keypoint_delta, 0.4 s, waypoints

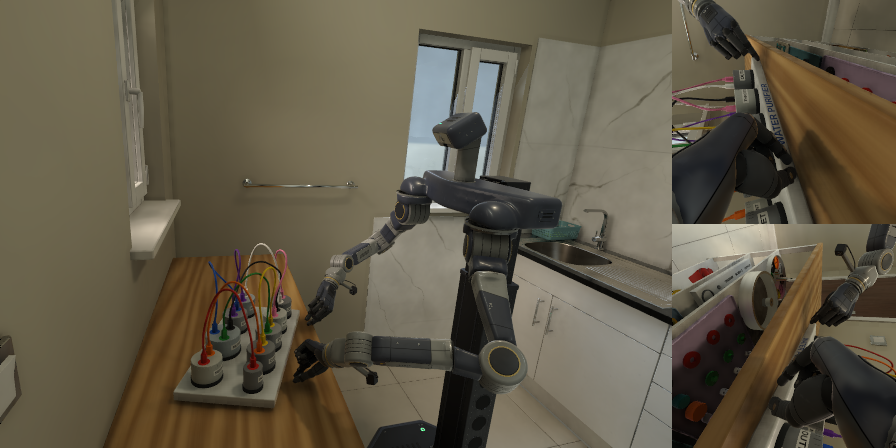R -51 652 1152, -69 70 -18, 26 0 -97, 8, tips 15 30 125, 16 61 126, 6 44 74, -10 40 66, -21 39 60. L -62 651 856, -71 70 -6, 8 0 -100, 0, tips 15 -38 124, 16 -56 125, 6 -43 74, -10 -40 66, -21 -39 59. Base. Camera 1504, 2 26 97, 100 -6 0

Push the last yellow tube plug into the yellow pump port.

R497513500501499492498499507t501515496i503486496m500499499r500501499l500500499 L496515500501500501501500501t500501500i500499500m500500500r500500501l500500500 B500500500
